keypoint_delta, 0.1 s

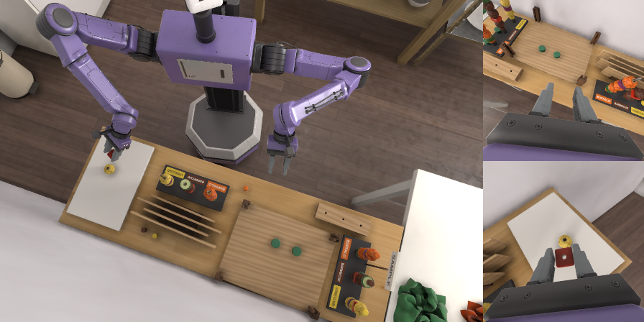R -513 1175 303, -50 74 -45, -67 0 74, 37. L 121 1054 215, -8 74 -67, -99 0 12, 39. Base. Camera 1303, 0 97 23, 100 0 0

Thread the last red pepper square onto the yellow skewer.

R552461480523500492517500472 L500500500 B500500500
